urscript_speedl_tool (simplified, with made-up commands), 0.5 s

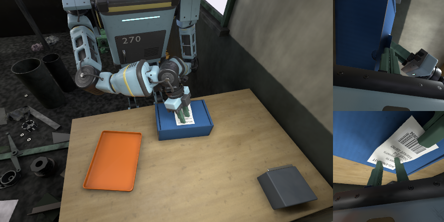R 93 532 390, 36 91 -22, 53 0 85, 28. L 82 530 475, 35 17 -92, 3 -98 -17, 0. Base. Camera 1483, 2 78 62, 100 -3 0

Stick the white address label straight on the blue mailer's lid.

right: speedl(in_tool([0.000, 0.000, 0.000, 0.00, 0.00, 0.00]), a=5)
right: rq_move(190)
left: speedl(in_tool([0.000, 0.000, 0.000, 0.01, 0.00, 0.00]), a=5)
left: rq_move(225)
set_base([0.000, 0.000, 0.000])
